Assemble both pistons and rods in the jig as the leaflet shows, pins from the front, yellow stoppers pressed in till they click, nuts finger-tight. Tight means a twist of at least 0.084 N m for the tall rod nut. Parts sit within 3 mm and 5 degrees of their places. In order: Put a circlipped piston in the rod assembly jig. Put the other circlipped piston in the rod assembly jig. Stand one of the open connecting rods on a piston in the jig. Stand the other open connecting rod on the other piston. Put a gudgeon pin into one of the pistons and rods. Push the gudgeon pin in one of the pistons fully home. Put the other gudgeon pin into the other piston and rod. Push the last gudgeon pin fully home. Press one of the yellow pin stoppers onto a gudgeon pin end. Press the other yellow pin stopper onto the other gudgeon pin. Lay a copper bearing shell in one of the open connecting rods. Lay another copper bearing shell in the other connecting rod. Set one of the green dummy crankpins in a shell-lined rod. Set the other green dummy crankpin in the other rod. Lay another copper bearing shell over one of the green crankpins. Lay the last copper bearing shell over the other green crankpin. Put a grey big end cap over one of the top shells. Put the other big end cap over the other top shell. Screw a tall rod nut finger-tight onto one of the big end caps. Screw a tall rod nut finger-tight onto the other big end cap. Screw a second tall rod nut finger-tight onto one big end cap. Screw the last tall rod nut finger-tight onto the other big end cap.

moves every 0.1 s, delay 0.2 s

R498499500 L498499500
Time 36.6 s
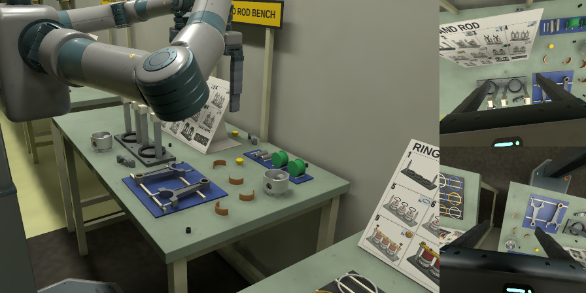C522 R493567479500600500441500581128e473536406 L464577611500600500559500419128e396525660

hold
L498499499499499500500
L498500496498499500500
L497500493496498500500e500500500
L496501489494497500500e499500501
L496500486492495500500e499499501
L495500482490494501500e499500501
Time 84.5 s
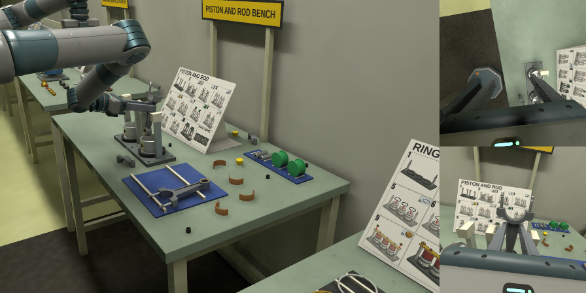C522 R437603593582524552554500416035e433534515 L366572628500600500584500555100e288530650

hold
hold
hold
hold
hold
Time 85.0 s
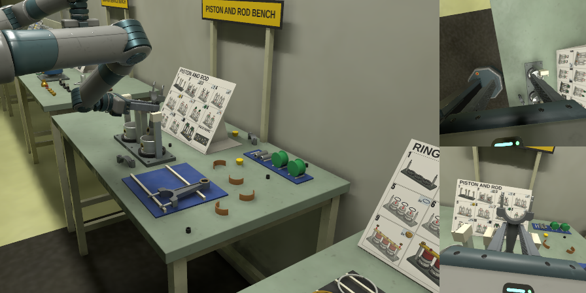C522 R439603594582524552554500416035e433534514 L366572628500600500584500555100e288530650

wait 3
R499500498
R499502498
R499504498
R499504498
R500504498
R500504498
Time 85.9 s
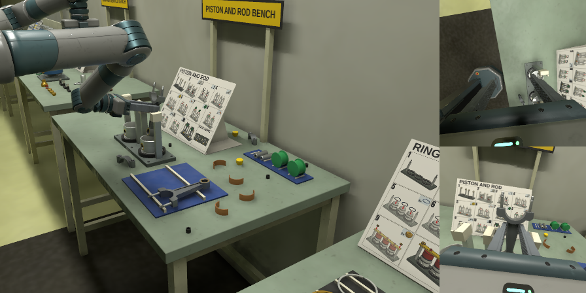C522 R439604594582524552554500416035e433534514 L366572628500600500584500555100e288530650

R500504498
R499504498
R499504498
R499504498
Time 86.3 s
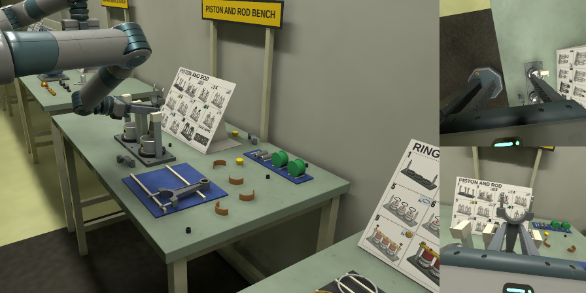C522 R439606594582524552554500416035e433536514 L366572628500600500584500555100e288530650

R499504498
R500503498
R501502500
R503500501501500498500e502511497
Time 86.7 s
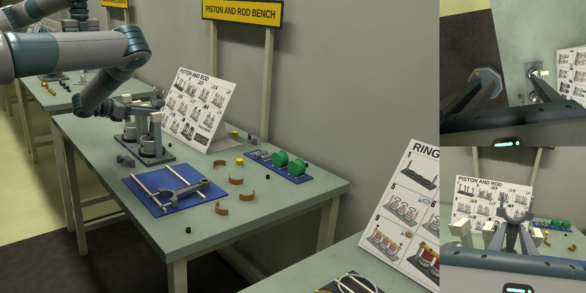C522 R439608594582524552554500416035e433538515 L366572628500600500584500555100e288530650

R501499500502500497500e503514496
R499498498503500496500e503519495
R496499496504500495500
R496498495504500495500
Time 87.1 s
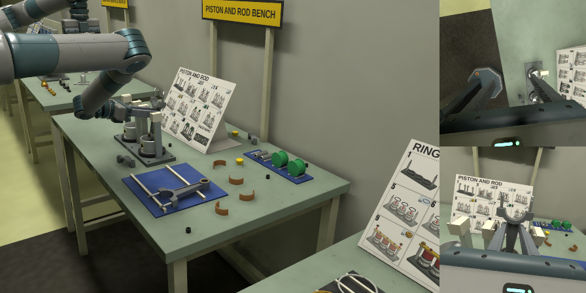C522 R440609595582523552554500416035e433541514 L366572628500600500584500555100e288530650

R495499495504500495500
R495499495503500495500e498516500
R495499495503500494500e499518499
R494499495503500494500e499521498
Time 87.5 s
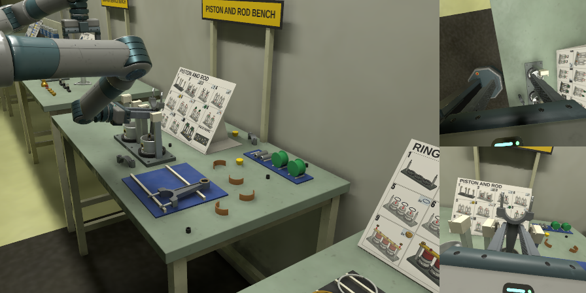C522 R438609594583517553554501416035e433545514 L366572628500600500584500555100e288530650

R494499495504500494500e498523498
R494499495504500494500e498520498
R494499495504500494500e498521497
R493500495504500494500e498520497
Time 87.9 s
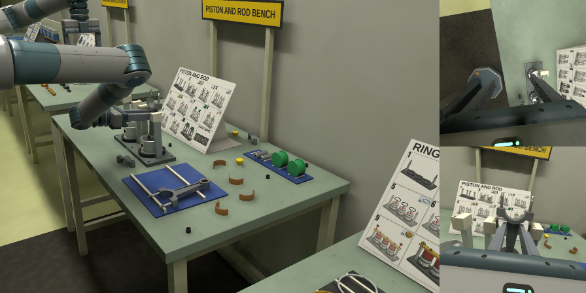C522 R437609593584511554554500416035e433552513 L367572629500600500584500555100e288530650

R493500495504500494500e497522497
R493500495504500494500e497521497
R495501495e498519496
R497502497e500517494
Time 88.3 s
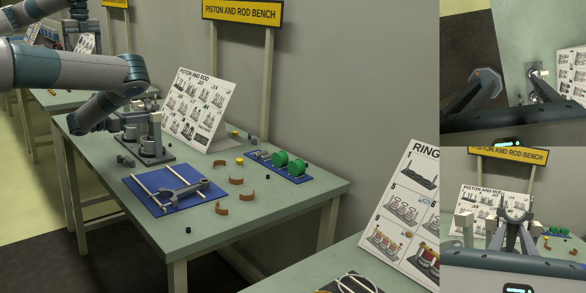C522 R435610592584504554554500416035e432558512 L366572628500600500584500555100e288530650

R499503497e501516493
R500503498e501515493
R500504498e501516492
R499503499e500516493
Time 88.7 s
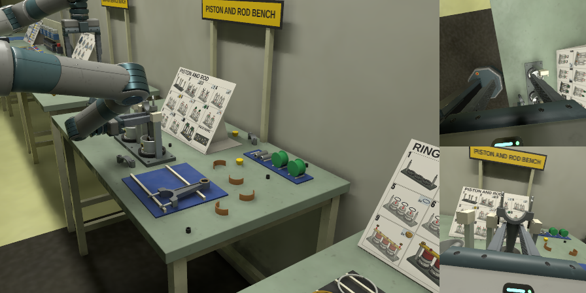C522 R434611591584501554554500416035e432563510 L366572628500600500584500555100e288530650

R499504498e501515492
R500504499e500516493
R500505498e500516492
R499505499e499516493
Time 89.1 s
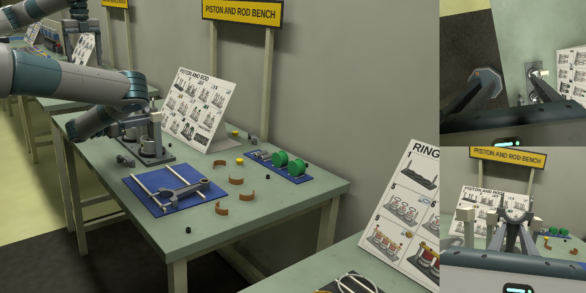C522 R434613591584501554554500416035e432568508 L366572628500600500584500555100e288530650

R499505499e499516492
R499505499e499515493
Re499511495
hold
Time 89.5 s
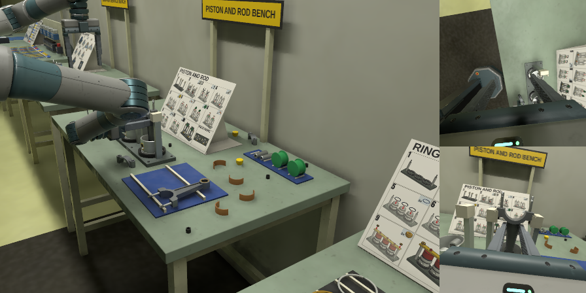C522 R434615591584501554554500416035e432571506 L366572628500600500584500555100e288530650

hold
hold
R500498499500500500500
hold
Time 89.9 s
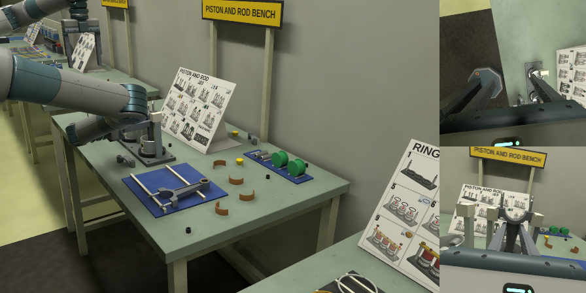C522 R434615591584500554554500416035e432574505 L366572628500600500584500555100e288530650

hold
hold
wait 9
R500499498500500500521
hold
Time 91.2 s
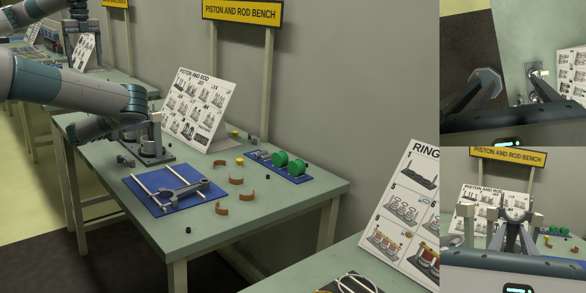C522 R434615591584500554554500416035e432574505 L366572628500600500584500555100e288530650

hold
hold
R496500496
R489500492e498513494
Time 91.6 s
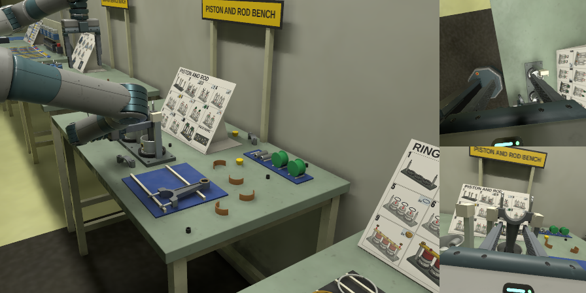C522 R434615591584500554554500416056e432574505 L366572628500600500584500555100e288530650

R480500483e497524488
R472498473e498534479
R473498462503500505500e501536470
R482498452510501515500
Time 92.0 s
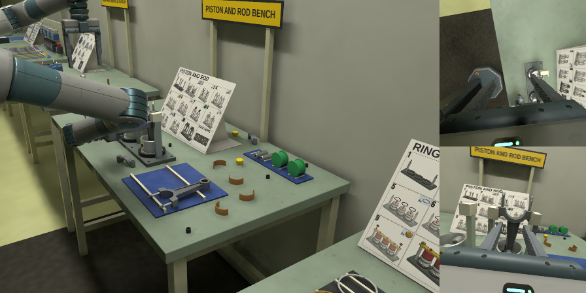C522 R431616589584501554554500416056e432576503 L366572629500600500584500555100e288530650

R496500447517503526500
R508502449522505534500 L500499498
R517503454524507537500
R521503459524509538500
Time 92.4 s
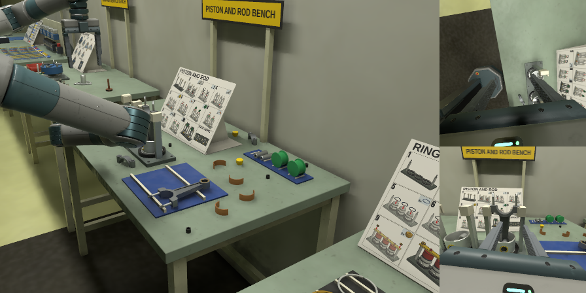C522 R426616573583513554550522416056e436588488 L366572628500600500584500555100e288530650

R522503463524511538500
R521503466524513538500e508518444
R520504467523516538500e504517449
R519504468522518537500
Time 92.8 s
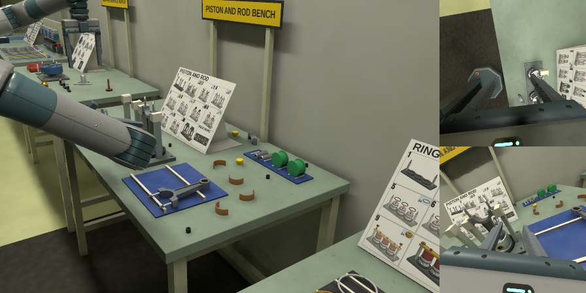C522 R433617562579534551524558422056e440595469 L366572628500600500584500555100e288530650

R518504469521520537500
R517504470520522536500
R517503470519524536500
R517503470517526535500
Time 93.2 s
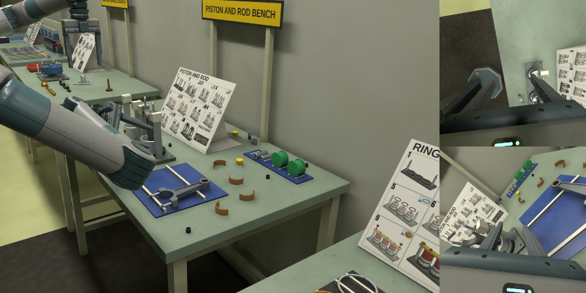C522 R439619553571554545482575437056e440600455 L366572628500600500584500555100e288530650

R516503470516528534500
R516503470515530533500
R515503470513531532500
R515503469512533532500e490512493
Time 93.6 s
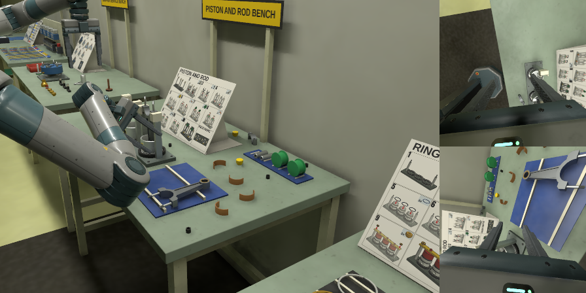C522 R444620544559572537440569461056e437605448 L366572628500600500584500555100e288530650

R515503469510534531500e500500493
R515502468508536530500e512487490
R516502468506537528500e521476486
R516501467504538527500e526469482
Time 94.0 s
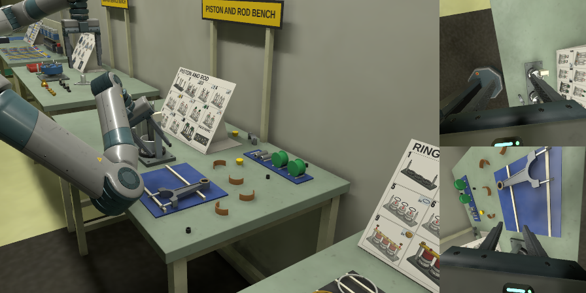C522 R448621536545584529414550490056e435608446 L366572628500600500584500555100e288530650

R517500466503539526500e527464479
R517500464501540526500e527461477
R518500464499540524500e526459475
R519501463497539523500e525456473
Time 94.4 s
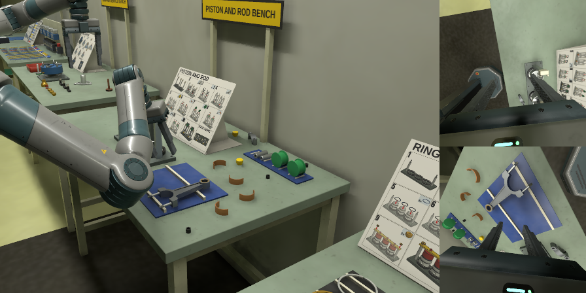C522 R454622527529594518407523528056e441600441 L367572628500600500584500555100e288530650

R519503463496537520500e522457473
R519505464495534517500e519459473
R518510466495529514500e514466475
R516516471496522510500e510472477
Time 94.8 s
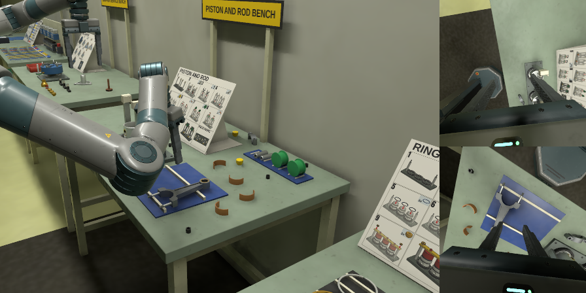C522 R460623515509599505425503567056e451584431 L367572628500600500584500555100e288530650

R513521478497515507500e506480481
R508522486e503488487
R504519492e501494493
hold
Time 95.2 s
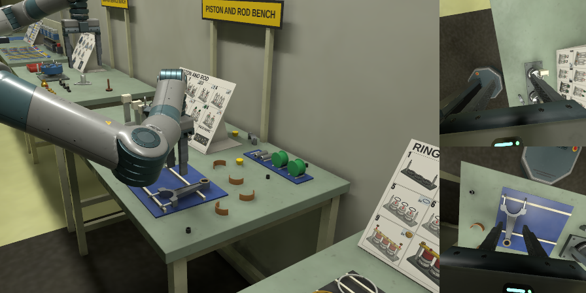C522 R465628508501600500439500580056e453578426 L367572628500600500584500555100e288530650

hold
hold
hold
hold
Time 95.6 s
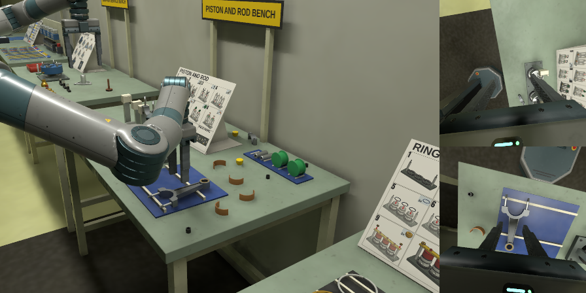C522 R466632507500600500441500581056e453576423 L367572628500600500584500555100e288530650

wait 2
R499506500
R499513500501501499500
R499523501501501498500
R499528501502501498500
R499530500
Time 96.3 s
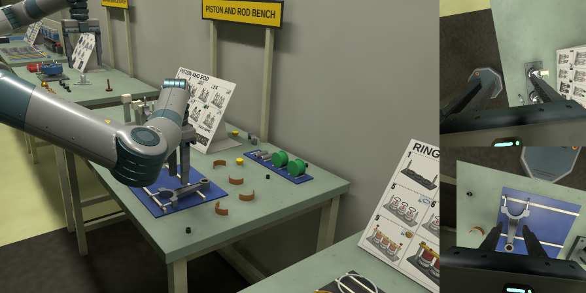C522 R466635507501600500441500581056e453578423 L367572628500600500584500555100e288530650

R499528499
R499523499501500499500
R499518499
R500511500
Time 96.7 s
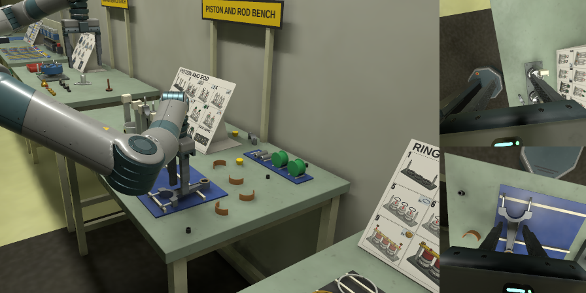C522 R465644507502600501442500581056e451582422 L367572628500600500584500555100e288530650

hold
hold
R499500499
hold
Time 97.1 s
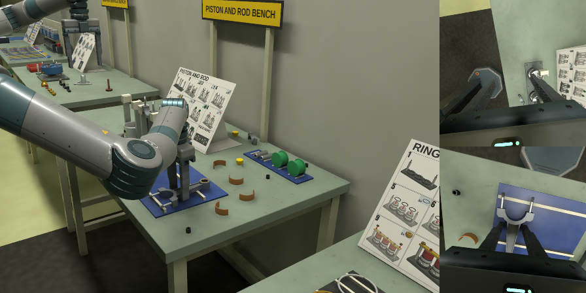C522 R466647507502600502442500581056e450583422 L367572628500600500584500555100e288530650

hold
R499499499500500500460
R500499499500500500460
R500499499500500500460
R500499499500500500490
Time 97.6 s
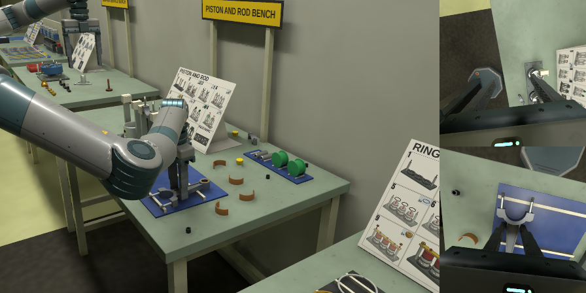C522 R465647507502600502442500581035e450583422 L367572628500600500584500555100e288530650

R500499499500500500490
R500499499500500500490
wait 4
R499490499
R499480499
R499469499
R499463499
R499464499
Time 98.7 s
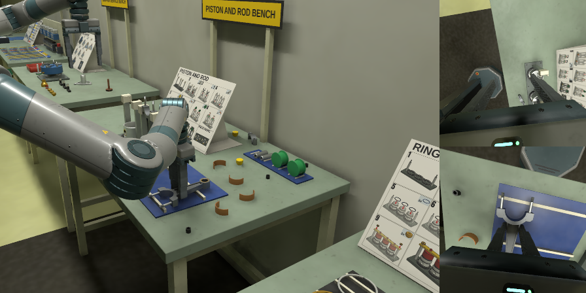C522 R466645507502600502442500581035e451582422 L367572628500600500584500555100e288530650

R499469499
R499479500
hold
hold
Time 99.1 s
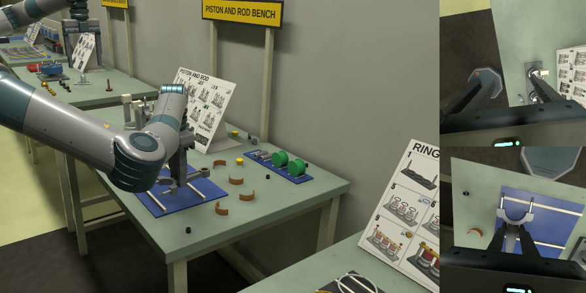C522 R465636507502600502441500581035e452579422 L367572628500600500584500555100e288530650

hold
R499497499
hold
B500501500
B500510500
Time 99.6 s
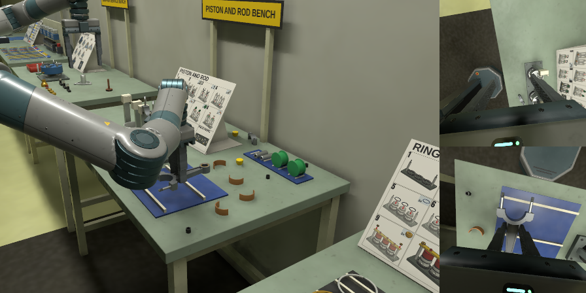C522 R465633507502600502442500581035e453578423 L367572628500600500584500555100e288530650

B500525500
B500540499
B500548499
B500548500
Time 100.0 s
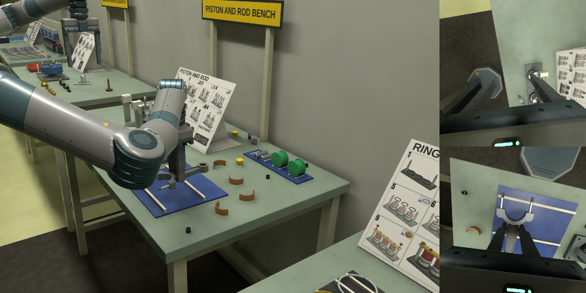C522 R463634511502600502442499581035e450578426 L365571632500600501584500554100e286530653

B500538500
B500521500
hold
hold
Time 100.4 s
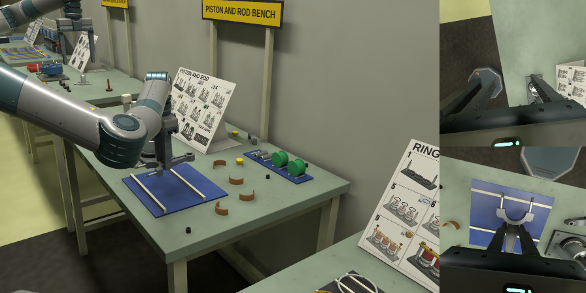C522 R451633530503600501442501581035e440578444 L353573651500600499584500555100e276530671

hold
hold
hold
hold
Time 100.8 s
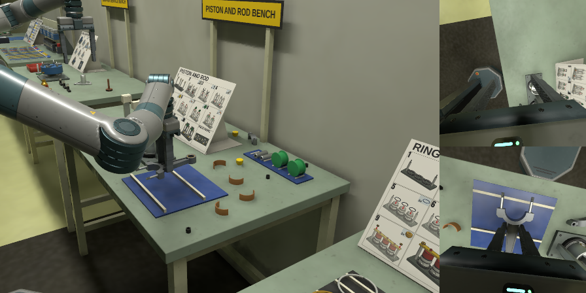C522 R454634526502600502442499581035e440578442 L355571647500600500584500554100e277530670

hold
hold
hold
hold
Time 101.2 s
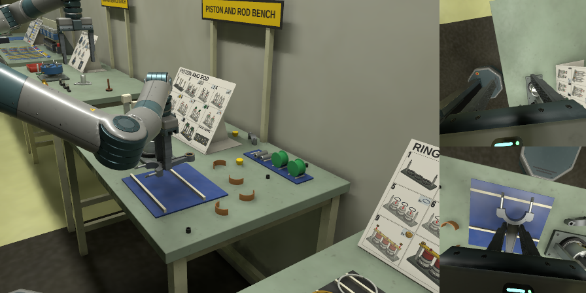C522 R453633528502600501442500581035e440578443 L354572649500600500584500554100e276530670

hold
hold
R492494495501496498500
R484491491502492497500
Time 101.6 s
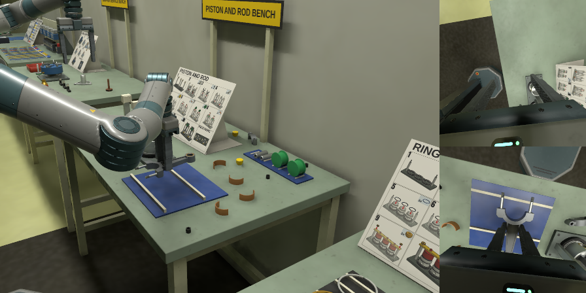C522 R453633528502600502442500581035e440578443 L354572649500600500584500554100e276530670

R472487488503485494500
R462483490503478491500
R455480501503471488500
R453478513503465485500
